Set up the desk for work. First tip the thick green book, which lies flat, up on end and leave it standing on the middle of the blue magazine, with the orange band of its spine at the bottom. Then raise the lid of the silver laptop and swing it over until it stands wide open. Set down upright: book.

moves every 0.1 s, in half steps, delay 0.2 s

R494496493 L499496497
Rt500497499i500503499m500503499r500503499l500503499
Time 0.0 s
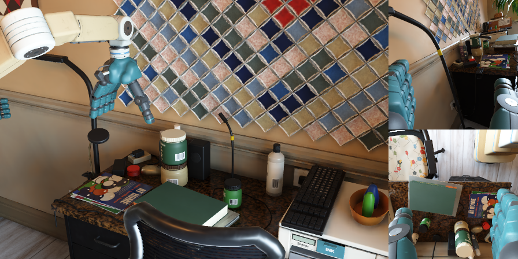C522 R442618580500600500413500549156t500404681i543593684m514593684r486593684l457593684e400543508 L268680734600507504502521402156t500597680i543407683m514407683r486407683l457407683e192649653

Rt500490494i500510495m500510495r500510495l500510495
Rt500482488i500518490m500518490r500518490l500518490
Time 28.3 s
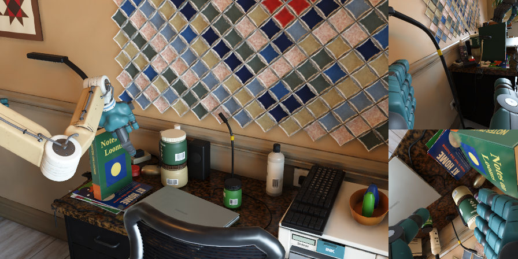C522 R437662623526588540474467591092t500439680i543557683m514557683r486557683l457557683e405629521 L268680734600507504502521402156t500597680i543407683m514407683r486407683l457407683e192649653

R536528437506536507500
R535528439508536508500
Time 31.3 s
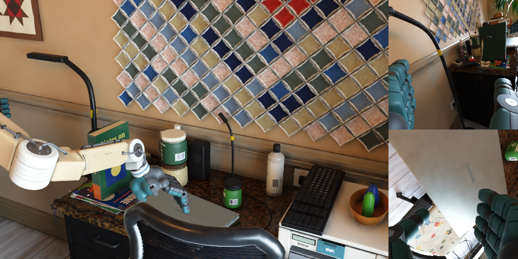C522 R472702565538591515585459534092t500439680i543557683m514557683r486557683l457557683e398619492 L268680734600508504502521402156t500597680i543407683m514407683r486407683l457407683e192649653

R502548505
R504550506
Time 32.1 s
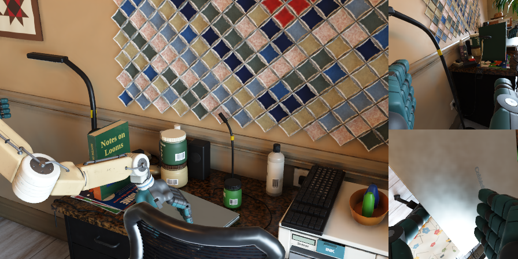C522 R475715569537592515585460534092t500439680i543557683m514557683r486557683l457557683e395634501 L268680734600508504502521402156t500597680i543407683m514407683r486407683l457407683e192649653

R502464505t500503501
R499450506501502498500
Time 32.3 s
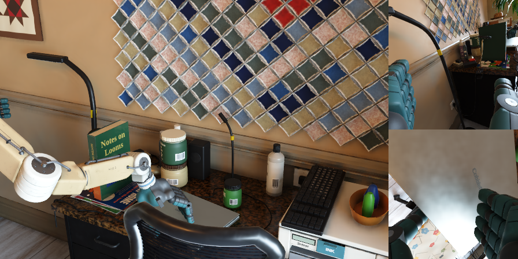C522 R476715569537592515585460534094t500437680i543557683m514557683r486557683l457557683e395634502 L268680734600508504502521402156t500597680i543407683m514407683r486407683l457407683e192649653

R501430507502502494500t500506501
R504412511503500493500
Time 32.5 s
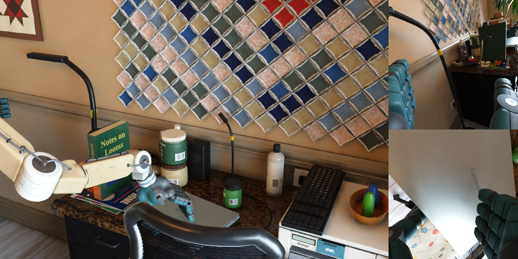C522 R476711570538591515585460534096t500435680i543557683m514557683r486557683l457557683e396630500 L268680733600508504502521402156t500597680i543407683m514407683r486407683l457407683e192649653

R506404516504500491500t500507500
R511404520507500490500t500507500
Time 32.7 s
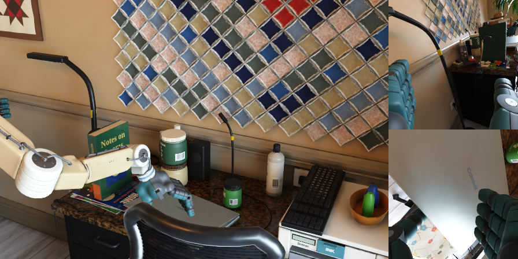C522 R476706570539591515584458534095t500436680i543557683m514557683r486557683l457557683e397628499 L268680734600508504502521402156t500597680i543407683m514407683r486407683l457407683e192649653

R517406527507500490500t500507500
R521408533505500489500
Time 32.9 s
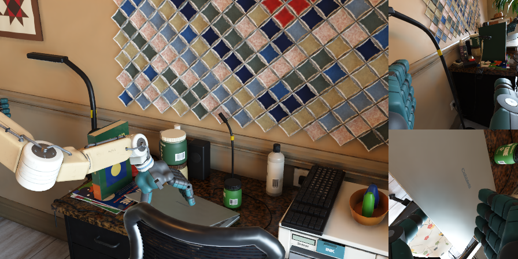C522 R477697572542589516583455533094t500437680i543557683m514557683r486557683l457557683e400621496 L268680734600508504502521402156t500597680i543407683m514407683r486407683l457407683e193649653

R526412540505500489500t500506500
R529416543505500489500
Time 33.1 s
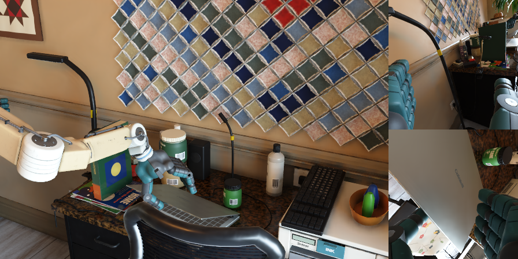C522 R479687574546587518581451532093t500438680i543557683m514557683r486557683l457557683e402614495 L268679733600508504502521402156t500597680i543407683m514407683r486407683l457407683e193649653

R534420547506500487500
R537428551506500487500
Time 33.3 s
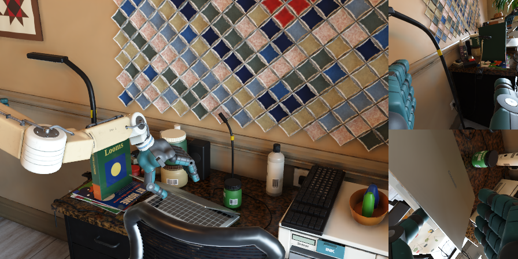C522 R483677579550584520578446532091t500440680i543557683m514557683r486557683l457557683e405609498 L268680734600508504502521402156t500597680i543407683m514407683r486407683l457407683e193649653

R540434554506500487500
R543438558506502487500
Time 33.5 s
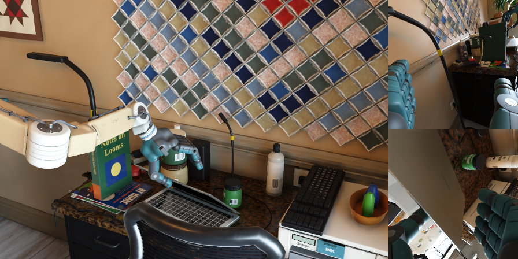C522 R486671583552583521577444531091t500441680i543557683m514557683r486557683l457557683e406609500 L268680734600508504502521402156t500597680i543407683m514407683r486407683l457407683e193649653

R546444561506502485500
R548450566506500485500t500503501
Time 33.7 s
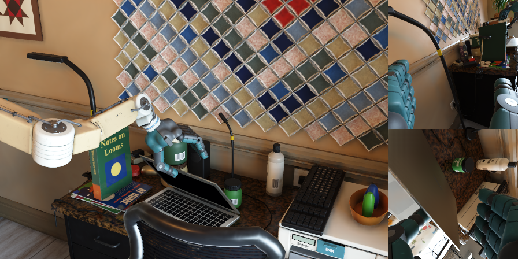C522 R492663590556580523574439530090t500441680i543557683m514557683r486557683l457557683e409612508 L268680734600508504502521402156t500597680i543407683m514407683r486407683l457407683e192649653

R548460566506500485500
R549468567506500485500t500502501
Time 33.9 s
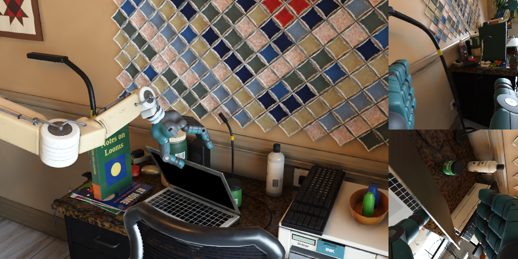C522 R496659596559577523572436529090t500441680i543557683m514557683r486557683l457557683e410614512 L268680734600508504502521402156t500597680i543407683m514407683r486407683l457407683e192649653

R549476567507500483500
R551484570507502483500t500501500
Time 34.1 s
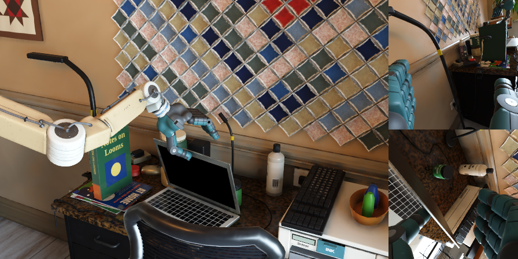C522 R502655603562574525569433528090t500441681i543557683m514557683r486557683l457557683e411618521 L268680734600508504502521402156t500597680i543407683m514407683r486407683l457407683e192649653

R551494570507502483500
R551500570507500483500t500501500
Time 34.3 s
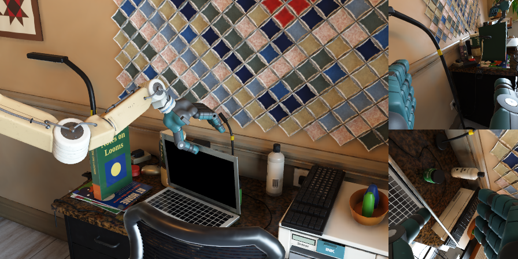C522 R507653611565571527566429526090t500441681i543557683m514557683r486557683l457557683e411621530 L268680734600508504502521402156t500597680i543407683m514407683r486407683l457407683e192649652

R542506559505500485500
R532506547504500486500t500500499
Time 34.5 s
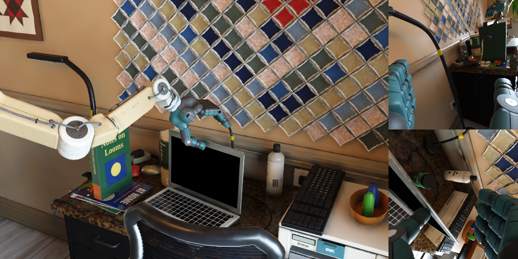C522 R514652618569567528562426525090t500441681i543557683m514557683r486557683l457557683e411622541 L268680734600508504502521402156t500597680i543407683m514407683r486407683l457407683e192649652

R521506531504502491500
R513504516503502493500
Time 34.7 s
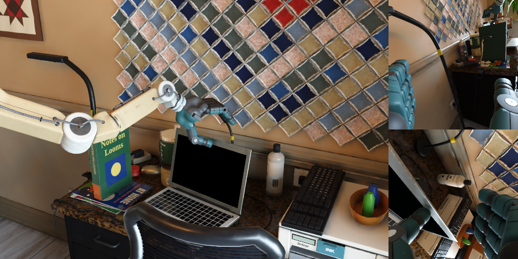C522 R519653626572563529559423524090t500441681i543557683m514557683r486557683l457557683e410622550 L268680734600508504502521402156t500597680i543407683m514407683r486407683l457407683e192649652

Rt500499500
R499498497
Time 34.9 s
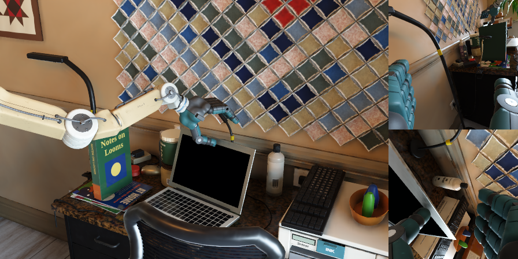C522 R522655630573561529557421523090t500441680i543557683m514557683r486557683l457557683e410622556 L268680734600508504502521402156t500597680i543407683m514407683r486407683l457407683e192649652

hold
hold
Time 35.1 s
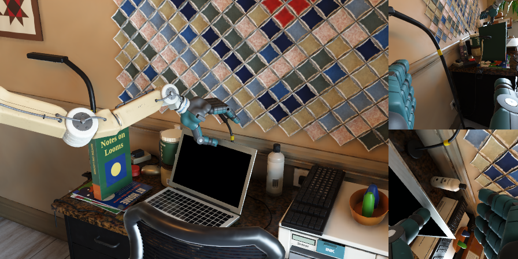C522 R523655631574560529556420523090t500441680i543557683m514557683r486557683l457557683e409622558 L268680734600508504502521402156t500597680i543407683m514407683r486407683l457407683e192649652

R496496498t500499500
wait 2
R495496496
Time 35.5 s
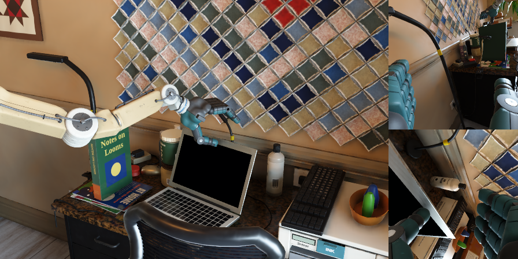C522 R523655631575560529555420522091t500440680i543557683m514557683r486557683l457557683e409622558 L268680734600508504502521402156t500597680i543407683m514407683r486407683l457407683e192649652

hold
hold
hold
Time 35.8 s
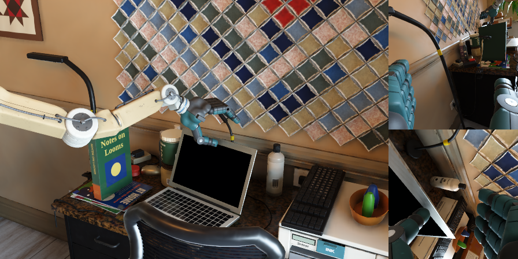C522 R522655631575560529555420522091t500440680i543557683m514557683r486557683l457557683e409622557 L268680734600508504502521402156t500597680i543407683m514407683r486407683l457407683e192649652

R476494490499500506500
R451492481497500512500
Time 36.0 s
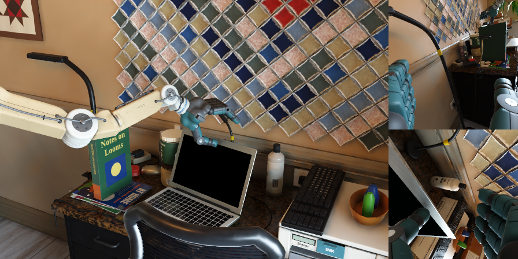C522 R522655631575559529555420522091t500440680i543557683m514557683r486557683l457557683e409622557 L268680734600508504502521402156t500597680i543407683m514407683r486407683l457407683e192649652

R427490468493500517500
R407490462490498522500
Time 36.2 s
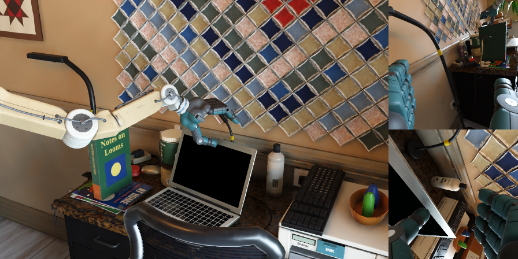C522 R519655629573562529558421523091t500440680i543557683m514557683r486557683l457557683e409624553 L268680734600508504502521402156t500597680i543407683m514407683r486407683l457407683e192649652

R400490459491498527500
R400490459490500528500
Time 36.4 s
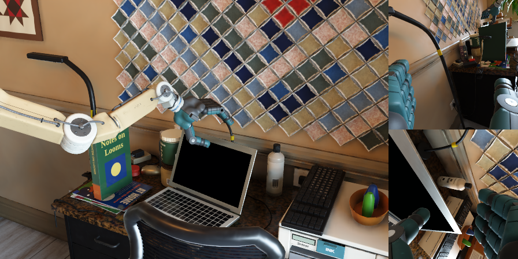C522 R514655627570565528561424524091t500440680i543557683m514557683r486557683l457557683e409625549 L268680734600507504502521402156t500597680i543407683m514407683r486407683l457407683e192649652

R398492458487500529500
R401492462487500529500
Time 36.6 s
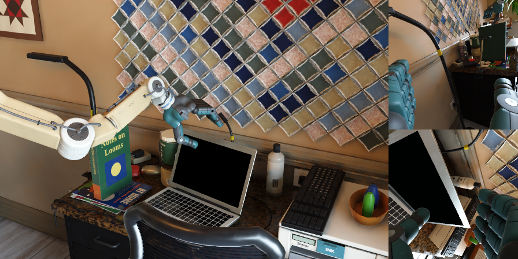C522 R500654622563574525568432527091t500440680i543557683m514557683r486557683l457557683e410624539 L268680733600507504502521402156t500597680i543407683m514407683r486407683l457407683e192649652

R420492468490500524500
R443492475493500517500
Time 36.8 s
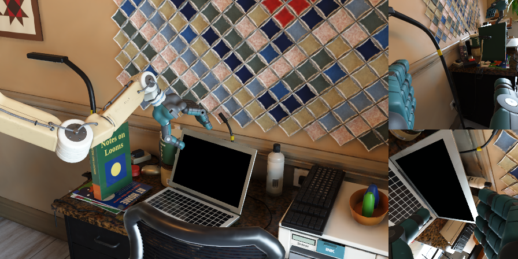C522 R489653617555580522575441530091t500440680i543557683m514557683r486557683l457557683e411623534 L268680734600507504502521402156t500597680i543407683m514407683r486407683l457407683e192649652

R469496487497500512500
hold
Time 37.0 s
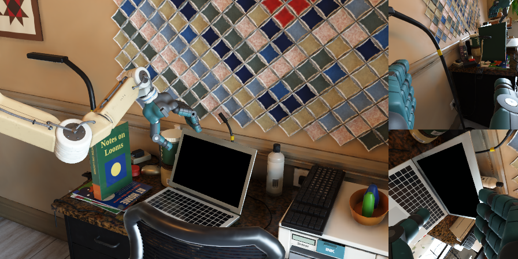C522 R483653615551584520578446531091t500440680i543557683m514557683r486557683l457557683e411622532 L268680734600507504502521402156t500597680i543407683m514407683r486407683l457407683e192649652

hold
R497496497
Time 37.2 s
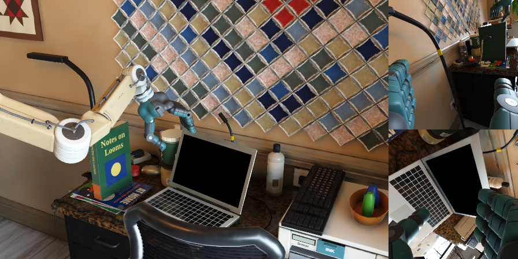C522 R479653613548586519580449532091t500440680i543557683m514557683r486557683l457557683e411621531 L268680734600507504502521402156t500597680i543407683m514407683r486407683l457407683e192649652

hold
hold
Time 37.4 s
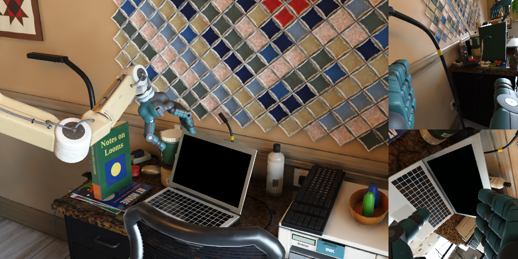C522 R479653613547586519580450532091t500440680i543557683m514557683r486557683l457557683e411621531 L268680734600508504502521402156t500597680i543407683m514407683r486407683l457407683e192649652

hold
hold
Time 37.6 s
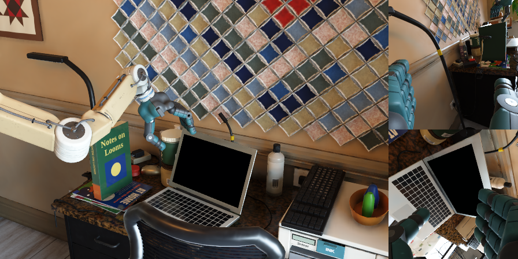C522 R479653613546587519581450532091t500440680i543557683m514557683r486557683l457557683e411620531 L268680734600508504502521402156t500597680i543407683m514407683r486407683l457407683e192649652

hold
hold
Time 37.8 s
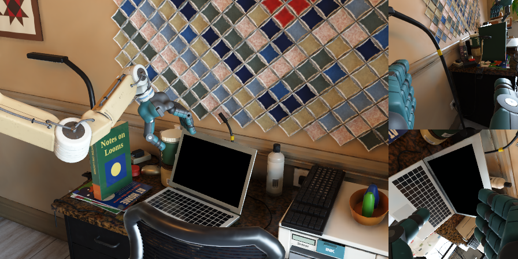C522 R479653613546587519581450532091t500440680i543557683m514557683r486557683l457557683e411620531 L268680734600508504502521402156t500597680i543407683m514407683r486407683l457407683e192649652

hold
hold
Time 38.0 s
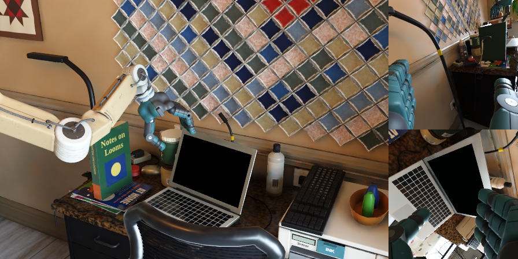C522 R479653613546587519581450532091t500440680i543557683m514557683r486557683l457557683e411620531 L268680734600508504502521402156t500597680i543407683m514407683r486407683l457407683e192649652

hold
hold
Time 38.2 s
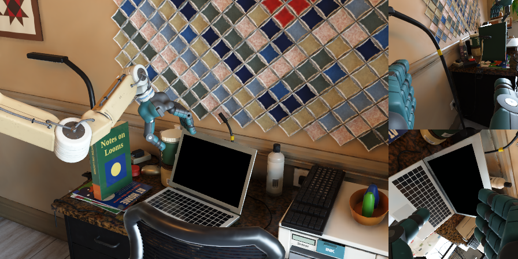C522 R479653613546587519581450532091t500440680i543557683m514557683r486557683l457557683e411620531 L268680734600508504502521402156t500597680i543407683m514407683r486407683l457407683e192649652

hold
hold
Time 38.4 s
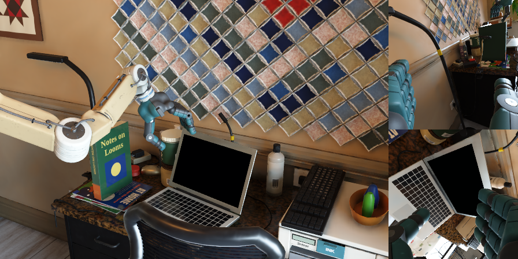C522 R479653613546587519581450532091t500440680i543557683m514557683r486557683l457557683e411620531 L268680734600508504502521402156t500597680i543407683m514407683r486407683l457407683e192649652

done
